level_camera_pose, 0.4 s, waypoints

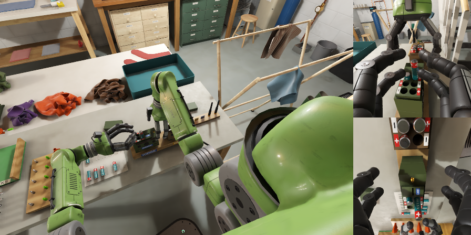R -93 628 438, -19 98 -8, 39 0 -92, 100, tips 18 -58 147, 18 58 147, -18 58 146, -18 -58 146. L -190 591 383, 85 9 52, 51 10 -85, 18, tips 18 17 146, 18 -17 146, -18 -18 146, -18 18 147. Base. Camera 1622, 0 78 62, 100 0 0
R477657360481598492539500408100t500500500i500500500m500500500r500500500 L453648346585509552551510415018t500500500i500500500m500500500r500500500 B500500500

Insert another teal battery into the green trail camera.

Rm500501500 L445647347588540526513532406018m500499500
